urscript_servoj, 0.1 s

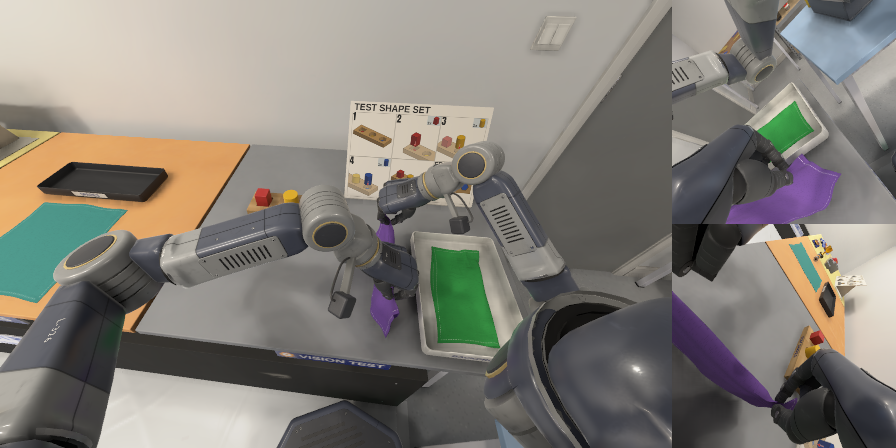R joints 68 56 -60 103 77 -87 -53, 474 -268 137, 27 -11 -96, 36 93 -1, 0, tips 16 40 122, 17 54 124, 7 45 63, -10 43 56, -22 41 51. L joints -3 78 -79 94 84 -65 -19, 299 -182 138, 9 -2 -100, 36 93 1, 0, tips 16 -51 123, 16 -65 125, 6 -46 64, -10 -43 56, -22 -42 51. Torso joints 528. Base. Camera 110 -23 588, 64 -19 -74, -29 -96 0
servoj([1.1873, 0.9747, -1.0408, 1.8042, 1.3491, -1.5200, -0.9328]) # right
rq_move(255) # right
set_thumb([0.016, 0.040, 0.122]) # right
set_index([0.017, 0.054, 0.124]) # right
set_middle([0.007, 0.045, 0.063]) # right
set_ring([-0.010, 0.043, 0.056]) # right
set_little([-0.022, 0.041, 0.051]) # right
servoj([-0.0518, 1.3624, -1.3759, 1.6373, 1.4743, -1.1424, -0.3308]) # left
rq_move(255) # left
set_thumb([0.016, -0.051, 0.123]) # left
set_index([0.016, -0.065, 0.125]) # left
set_middle([0.006, -0.046, 0.064]) # left
set_ring([-0.010, -0.043, 0.056]) # left
set_little([-0.022, -0.042, 0.051]) # left
set_torso([0.528])
set_base([0.000, 0.000, 0.0000])

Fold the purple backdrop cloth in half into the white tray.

servoj([1.2820, 0.9187, -1.0612, 1.7898, 1.3520, -1.5320, -1.0474]) # right
rq_move(254) # right
set_thumb([0.017, 0.054, 0.117]) # right
set_index([0.019, 0.039, 0.117]) # right
set_ring([-0.010, 0.044, 0.055]) # right
set_little([-0.021, 0.041, 0.051]) # right
servoj([-0.1419, 1.3465, -1.4187, 1.5781, 1.4247, -1.0846, -0.2954]) # left
rq_move(254) # left
set_thumb([0.017, -0.069, 0.115]) # left
set_index([0.018, -0.047, 0.118]) # left
set_middle([0.006, -0.046, 0.063]) # left
set_ring([-0.011, -0.043, 0.056]) # left
set_little([-0.021, -0.041, 0.052]) # left
set_base([0.000, 0.000, -0.0002])
